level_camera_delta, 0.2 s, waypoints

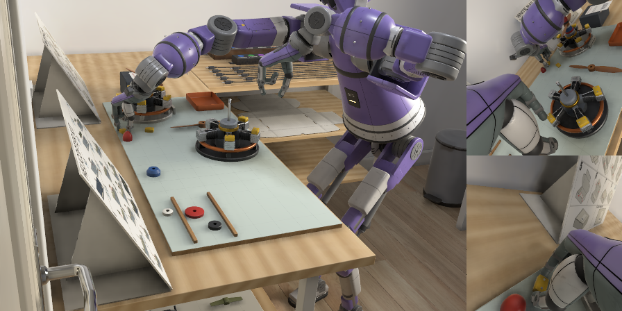R -288 648 1524, -1 100 0, -78 -1 63, 13, tips 15 27 124, 15 67 126, 6 43 74, -10 40 66. L 129 462 1387, 0 100 0, 98 0 -21, 18, tips 15 -25 125, 15 -70 126, 6 -44 74, -10 -40 66. Base. Camera 675, 2 43 90, 100 -6 0

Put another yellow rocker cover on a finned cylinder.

R500499500500500500496t500503500i500495499m500500500r500500500 L500500500500500500499t500500500i500501500m500501499r500500499 B500500500
